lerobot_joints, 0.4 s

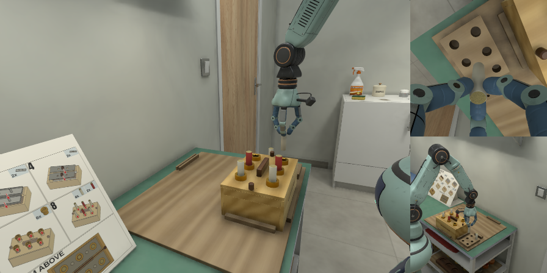R joints 3 18 125 1 31 -50, 387 -22 167, 1 0 -100, 69 73 1, 13, tips 0 -15 146, 12 7 146, -13 7 146. Torso joints 314. Base. Camera 42 701 399, 68 -66 -30, -71 -71 -5
{"j1.pos": 3.3, "j2.pos": 18.4, "j3.pos": 125.1, "j4.pos": 0.7, "j5.pos": 31.3, "j6.pos": -50.4, "grip.pos": 9, "thumb_x.pos": 0.0, "thumb_y.pos": -14.8, "thumb_z.pos": 145.6, "index_x.pos": 12.3, "index_y.pos": 6.8, "index_z.pos": 145.8, "middle_x.pos": -13.2, "middle_y.pos": 7.0, "middle_z.pos": 145.6, "t1.pos": 314.4, "forward.pos": 0.0, "left.pos": 0.0, "turn_left.pos": 0.0}

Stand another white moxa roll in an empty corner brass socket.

{"j1.pos": -10.0, "j2.pos": 11.1, "j3.pos": 130.3, "j4.pos": -1.3, "j5.pos": 34.0, "j6.pos": -35.6, "grip.pos": 0, "thumb_x.pos": 0.0, "thumb_y.pos": -8.2, "thumb_z.pos": 142.5, "index_x.pos": 2.7, "index_y.pos": 1.4, "index_z.pos": 140.3, "middle_x.pos": -3.7, "middle_y.pos": 2.0, "middle_z.pos": 140.8, "t1.pos": 314.4, "forward.pos": 0.1, "left.pos": 0.0, "turn_left.pos": 0.0}
